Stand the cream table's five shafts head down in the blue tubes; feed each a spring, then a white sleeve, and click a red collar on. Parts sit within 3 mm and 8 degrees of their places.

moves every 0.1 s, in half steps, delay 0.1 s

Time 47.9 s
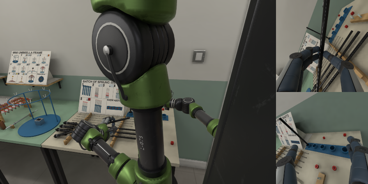C524 R535616464467539586593530522126t500425646i512574647m488574647e593590338 L459615410521511597538591481007t500510645i512487647m488486647e509601308

L455388505526484464500
L448388506523484464500
L442388506519484462500
L436390509515486463500
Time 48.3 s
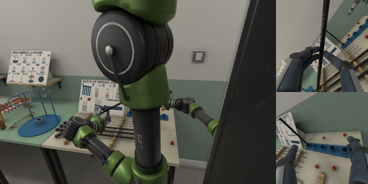C524 R535616464467539586593530522126t500425646i512574647m488574647e593590338 L451597411512494599557582498007t500510645i512487647m488486647e505602312

L431394509512488463500
L425396512506492466500
L419400512502494465500
L414404512498496466500
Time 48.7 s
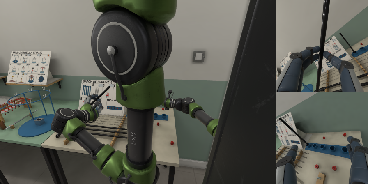C524 R535616464467539586593530522126t500425646i512574647m488574647e593590338 L439580413504488599572569506007t500510645i512487647m488486647e494602318

L409410513496498465500
L405414514495500466500
L401420516495500466500
L395426515495500466500
